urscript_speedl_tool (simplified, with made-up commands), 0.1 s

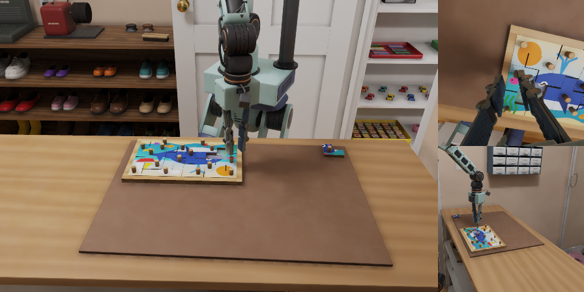R 43 541 858, 0 100 0, -91 0 -42, 24. Base. Camera 618, 0 54 84, 100 0 0

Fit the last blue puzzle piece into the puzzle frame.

speedl(in_tool([0.037, -0.170, -0.024, 0.01, 0.00, 0.16]), a=5)
rq_move(211)
set_base([0.000, 0.000, 0.00])
